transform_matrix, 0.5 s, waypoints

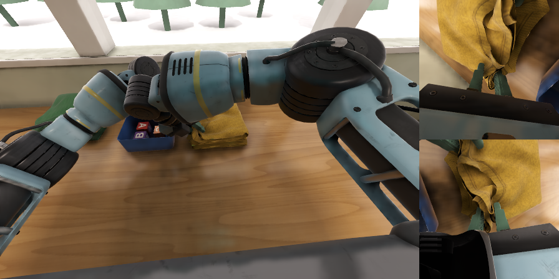R 545 4 70, 28 -50 -82, 3 -85 52, 21. L 658 16 69, 11 -61 -79, -3 79 -61, 21. Base. Head -5 50. Camera 219 -7 413, 64 -6 -77, -9 -100 0
right matrix: 0.958 0.026 0.284 0.545 0.170 -0.851 -0.496 0.004 0.229 0.524 -0.820 0.070; gripper: 0.021
left matrix: -0.993 -0.033 0.113 0.658 -0.095 0.790 -0.605 0.016 -0.069 -0.612 -0.788 0.069; gripper: 0.021
base: 0.000 0.000 0.000
head: -0.089 0.874

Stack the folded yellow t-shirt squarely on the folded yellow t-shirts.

right matrix: 0.957 0.028 0.287 0.545 0.175 -0.847 -0.502 0.014 0.229 0.531 -0.816 0.071
left matrix: -0.993 -0.030 0.116 0.657 -0.096 0.783 -0.615 0.025 -0.073 -0.622 -0.780 0.069
head: -0.088 0.869
